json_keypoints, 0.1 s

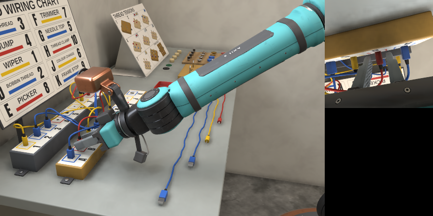R 754 244 53, 88 5 -48, -6 100 0, 28. Base. Camera 358 843 455, 28 -87 -41, -95 -31 0
{"arm": {"points": [648.6, 238.3, 110.6, 755.0, 220.2, 53.1, 752.4, 267.8, 53.0]}, "base": [0.0, 0.0, 0.000]}

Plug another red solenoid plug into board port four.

{"arm": {"points": [632.8, 236.4, 124.3, 738.9, 221.7, 66.3, 736.6, 263.3, 66.5]}, "base": [-0.1, 0.1, 0.000]}
